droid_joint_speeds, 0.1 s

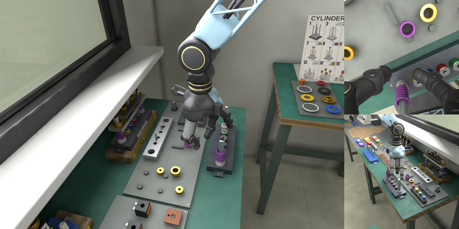R joints -7 50 -5 94 4 38 110, 773 25 84, -2 -3 -100, -34 -94 4, 31, tips 0 -28 176, 30 103 172, 0 27 178, -30 104 172. Torso joints 567. Camera 610 511 561, 37 -71 -60, -90 -42 -7

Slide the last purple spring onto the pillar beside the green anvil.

[0.03, 0.23, -0.16, -0.46, 0.24, 0.25, 0.45, 0.78, 0.000, 0.000, 0.000, 0.000, 0.040, -0.031, 0.000, 0.000, 0.000, 0.000, 0.042, -0.034, 0.000]
